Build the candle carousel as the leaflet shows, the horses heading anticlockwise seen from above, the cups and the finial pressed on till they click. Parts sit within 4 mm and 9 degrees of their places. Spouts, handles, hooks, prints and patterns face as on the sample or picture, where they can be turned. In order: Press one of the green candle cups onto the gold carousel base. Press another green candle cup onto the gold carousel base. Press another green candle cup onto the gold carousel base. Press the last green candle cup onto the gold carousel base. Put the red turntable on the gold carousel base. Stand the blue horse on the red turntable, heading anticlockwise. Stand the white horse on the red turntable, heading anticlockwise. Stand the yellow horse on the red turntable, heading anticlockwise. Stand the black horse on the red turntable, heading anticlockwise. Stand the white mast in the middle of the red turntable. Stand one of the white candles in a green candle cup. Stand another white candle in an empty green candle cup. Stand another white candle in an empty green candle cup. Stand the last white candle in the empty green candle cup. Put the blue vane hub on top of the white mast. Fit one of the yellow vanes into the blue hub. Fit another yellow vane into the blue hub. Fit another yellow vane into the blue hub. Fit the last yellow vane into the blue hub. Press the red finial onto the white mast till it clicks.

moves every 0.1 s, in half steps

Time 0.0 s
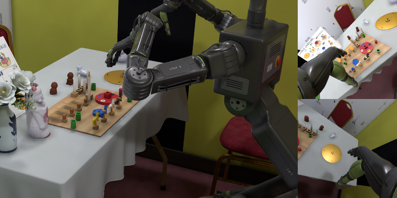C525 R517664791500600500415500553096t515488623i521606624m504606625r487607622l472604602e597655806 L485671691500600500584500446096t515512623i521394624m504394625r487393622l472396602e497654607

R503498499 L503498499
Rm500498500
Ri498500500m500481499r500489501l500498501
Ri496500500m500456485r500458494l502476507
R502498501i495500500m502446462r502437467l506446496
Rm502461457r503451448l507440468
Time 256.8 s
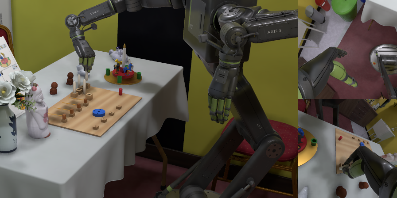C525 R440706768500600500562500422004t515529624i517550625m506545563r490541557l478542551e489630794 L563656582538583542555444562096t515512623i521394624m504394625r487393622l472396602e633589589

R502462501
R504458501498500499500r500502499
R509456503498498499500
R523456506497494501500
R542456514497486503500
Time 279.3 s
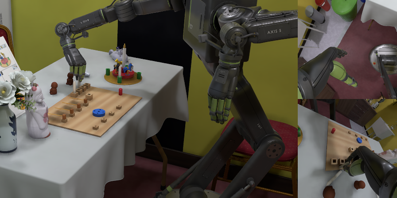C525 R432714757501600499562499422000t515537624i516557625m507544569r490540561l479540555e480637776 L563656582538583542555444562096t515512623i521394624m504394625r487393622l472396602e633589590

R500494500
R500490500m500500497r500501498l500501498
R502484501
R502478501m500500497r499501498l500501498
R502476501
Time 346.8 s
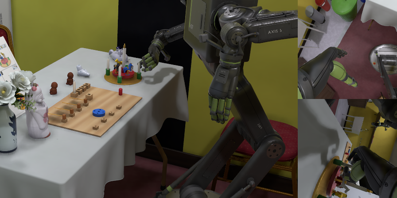C525 R499714800422551464540498409012t517528606i517566608m506543574r490540566l479539559e580649809 L563656582538583542555444562096t515512623i521394624m504394625r487393622l472396602e633589589

R523456508
R517444506
R509438503
R504442501e520450511
R500464500e509460511
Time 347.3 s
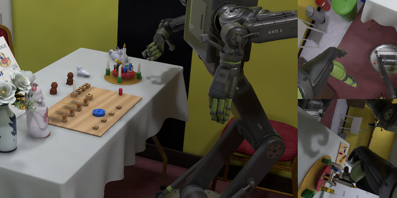C525 R504700801422551465540499409012t517528606i517566608m506543574r490540566l479539560e586638811 L563656582538583542555444562096t515512623i521394624m504394625r487393622l472396602e633589589

R498488499e503486503
R496498499
hold
hold
Rt501497505i499504507
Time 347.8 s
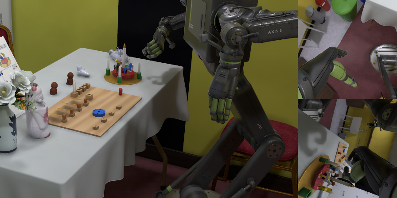C525 R503698801422551464541498409012t517528607i517566608m506543574r490540566l479539560e586636812 L563656582538583542555444562096t515512623i521394624m504394625r487393622l472396602e633589589

Rt501486515i498517516
Rt501472517i498531515
Rt498468510i499529507
Rt498475502
Rt498487499i501508499
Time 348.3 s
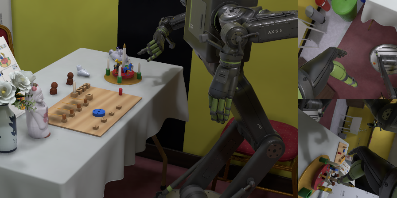C525 R503698801422551464541498409068t516490624i515602624m506543574r490540566l479539560e586636811 L563656582538583542555444562096t515512623i521394624m504394625r487393622l472396602e633589589

Rt499495499
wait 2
R498492495t499512501i499489501
R494486487t499511501e504476506
R486486472503500499500t500513500i500486500e498468512
R475494456504500495500t500511500i500487500
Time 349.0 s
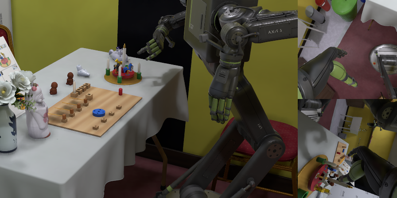C525 R503697799422551464540498409055t515499624i515594625m506543574r490540566l479539560e586632813 L563656582538583542555444562096t515512623i521394624m504394625r487393622l472396602e633589589

R462502438506500489500t500513500i500487500
R451506426508500484500t500514500i500488500
R441506419511500474500t500505500i500496500
R433504418513500468500t500502500i500496500
R423498421515500467500t500502500
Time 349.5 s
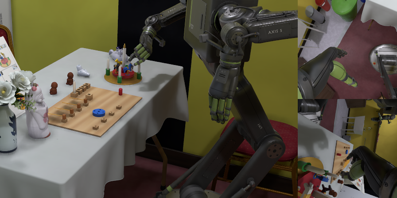C525 R491698781431566469540499409031t515514624i515578625m506543574r490540566l479539560e572625821 L563656582538583542555444562096t515512623i521394624m504394625r487393622l472396602e633589589

R418492426516502465500t500503500
R413486428516502465500t500502500i500498500e334444517
R410482429514500465500t501508499i501491499m500500498r500500498l500500499
R407480432514500465500t500504500i500497500m499500500r499500500l500499500
R403478437515500467500t500500501i500502500m500500501r500500501
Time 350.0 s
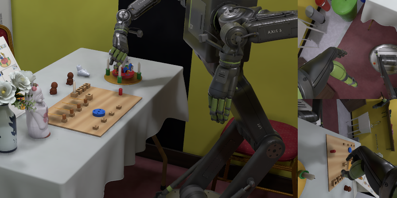C525 R467696760459589481540499408021t515521624i516570625m506543573r490540565l479539559e529614823 L563656582538583541555444562096t515512623i521394624m504394625r487393622l472396602e633589590

R404478442515502467500t500497501r500500501l500500501
R403480444516502465500t500498500
R400484445516500465500e361486411
R401492443515500469500e370490392
R410502448511500474500
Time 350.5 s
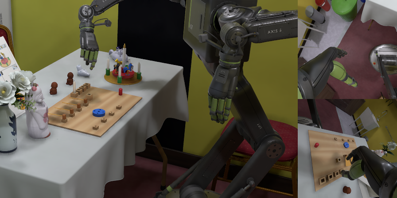C525 R445693746486599494540500408026t515518625i515575625m506543574r490540566l479539560e492612801 L563656582538583541555444562096t515512623i521394624m504394625r487393622l472396602e633589590

R422514455509500480500
R442524466506502489500
R462532476503502497500
R480530491
R492522499502500501500
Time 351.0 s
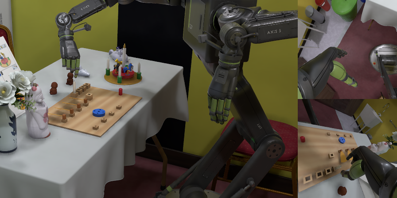C525 R429700736500600500540500408026t515518625i515575625m506543574r490540566l479539560e478619780 L563657582538583542555444562096t515512623i521394624m504394625r487393622l472396602e633589590

R499510502
R501504503
hold
hold
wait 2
R502496501
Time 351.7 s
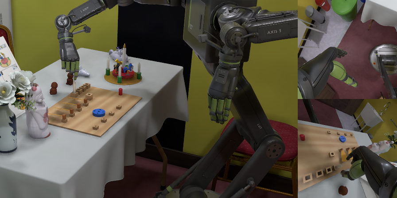C525 R429701736500600501539501408026t515518625i515575625m506543574r490540566l479539560e478620779 L563656582538583542555444562096t515512623i521394624m504394625r487393622l472396602e633589590

hold
R501496503
hold
hold
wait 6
R504510499498500499500t500506500i500496500
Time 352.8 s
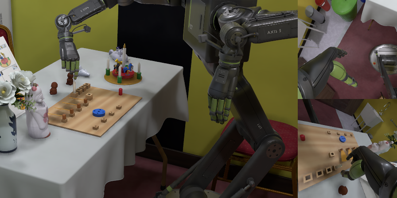C525 R429701736500600501539501408026t515518625i515575625m506543574r490540566l479539560e478620780 L563656582538583542555444562096t515512623i521394624m504394625r487393622l472396602e633589590

R506522500496500499500
R506536500t500506500i500496500
R504546499t500505500i500496500
R502544501t500504500
R502534501t500504500i500496500
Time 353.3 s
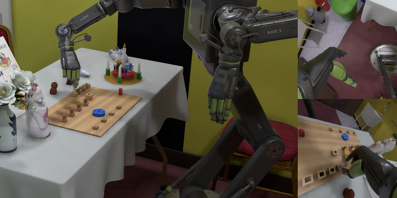C525 R430712736501600499539499408014t515527625i516568625m506543574r490540566l479539560e478627777 L563657582538583542555444562096t515512623i521394624m504394625r487393622l472396602e633589590

R502520501t500505500i500496500
R502510501
Rt500504500i500496500
Rt500505500i500496500
Rt500505500i500496500
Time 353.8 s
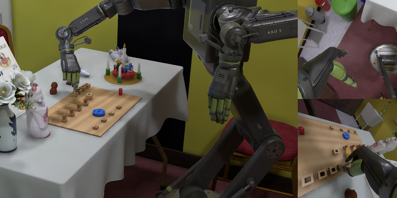C525 R430714736501600499539499408005t515533625i516563625m506543574r490540566l479539560e478629775 L563656582538583542555444562096t515512623i521394624m504394625r487393622l472396602e633589590

Rt500505500i500496500
Rt499505500i500496500
Rt500501500i500499500
Rt501508497i501493498m500500499r500500499l500500499
Rt502515494i503486495m500500497r500500497l501500497
Rt502520492i503481492
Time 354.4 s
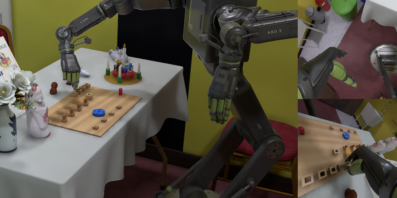C525 R430714736501600499539499408000t516538624i516560625m506544573r490540565l479539559e478629775 L563657582538583542555444562096t515512623i521394624m504394625r487393622l472396602e633589590

Rt502518492m500500497r500500497l501500497
R502494501t502519493i503481493m500500497r500500497l501500497
R502488501m500500497r500500497
R499482502m500500497r500500497l500500498
R499478502
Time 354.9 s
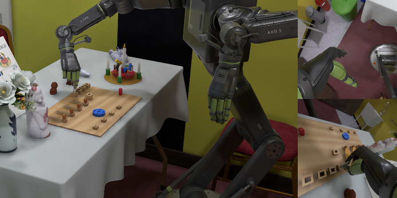C525 R430712736501600499539499408000t516538624i516559625m507544569r490540560l479539555e478627776 L563656582538583542555444562096t515512623i521394624m504394625r487393622l472396602e633589590

R502476501m500500497r500501497l500500498
R502474501
R501468503m500500497l500501498
R502464501
R502458501m500501498r499501499l500501499
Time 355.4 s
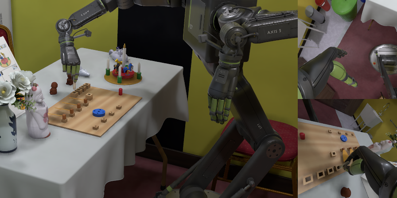C525 R430705736500600499539499408000t516539624i516559625m507544565r491541557l479540552e478622779 L563656582538583542555444562096t515512623i521394624m504394625r487393622l472396602e633589590

R502454505
R502450513
R507450523m500500499r500502499l500501499
R511448537
R513448555498496499500e521468537
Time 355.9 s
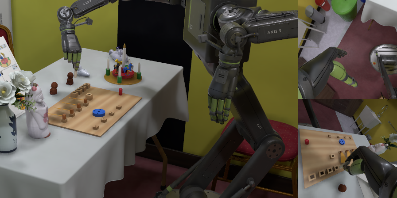C525 R431692741500600499539499408000t516539624i516559625m507545563r490543556l478541551e481615786 L563657582538583542555444562096t515512623i521394624m504394625r487393622l472396602e633589590

R517448573498492499500e523470537
R524454586500484500500
R525462595500476500500
R528474598501468498500
R532480598501466498500
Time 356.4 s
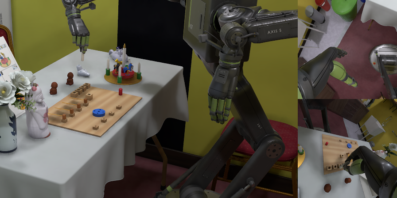C525 R436681764500600499555499417000t516539624i516559625m507545563r490543556l478541551e488610796 L563656582538583542555444562096t515512623i521394624m504394625r487393622l472396602e633589589

R536490599501464498500
R541498598501464498500
R546506594501464498500
R554510590500464500500
R561512586500464500500
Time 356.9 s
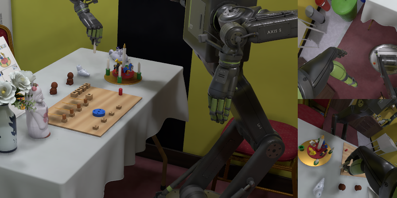C525 R447681790501600498579498439000t516539624i516559625m507545563r490543556l478541551e494610803 L563656582538583542555444562096t515512623i521394624m504394625r487393622l472396602e633589589

R565510581501466498500
R571508577501466498500
R575506572500464500500
R579508567500466500500
R578514562501468498500
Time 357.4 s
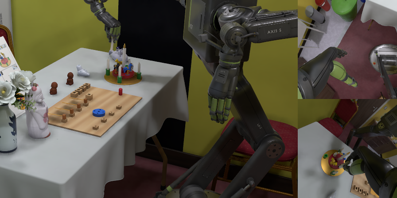C525 R466684811501600498595498468000t516539624i516559625m507545563r490543556l478541551e509611814 L563656582538583542555444562096t515512623i521394624m504394625r487393622l472396602e633589589

R569526553503474499500
R556536540503482499500
R543548529501490498500
R529556520500496500500
R517558512
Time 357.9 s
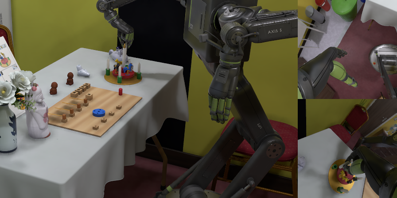C525 R480695822502600499598498482000t516539624i516559625m507545563r490543556l478541551e518613819 L563656582538583542555444562096t515512623i521394624m504394625r487393622l472396602e633589589

R508552507
R504538501
R501524498
R500512500
hold
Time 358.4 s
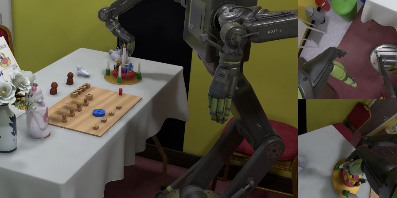C525 R482705823502600499598498482000t516539624i516559625m507545563r490543556l478541551e515615817 L563656582538583542555444562096t515512623i521394624m504394625r487393622l472396602e633589589

hold
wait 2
R499498497
R498498495
hold
hold
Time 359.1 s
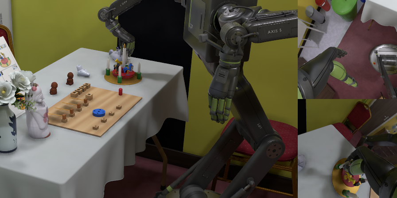C525 R482705822502600499598498482000t516539624i516559625m507545563r490543556l478541551e515615817 L563656582538583542555444562096t515512623i521394624m504394625r487393622l472396602e633589589

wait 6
R501500498501500496500
R499500496503500492500
R499500496503500491500
R499500496503500491500
hold
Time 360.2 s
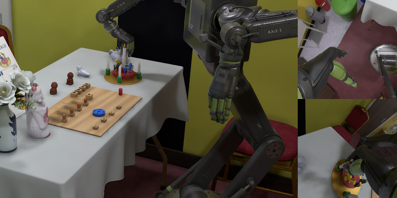C525 R482705822508600501598492482000t516539624i516559625m507545563r490543556l478541551e511616815 L563656582538583542555444562096t515512623i521394624m504394625r487393622l472396602e633589589

R501498498501500498500t501518493i504480492
hold
hold
hold
hold
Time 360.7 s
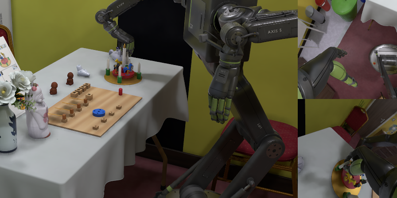C525 R482705822509600501598492482000t514539624i520559626m507545563r490543556l478541551e511616815 L563656582538583542555444562096t515512623i521394624m504394625r487393622l472396602e633589589

Rt505518493
hold
hold
hold
hold
R499500497499500497500t506518493
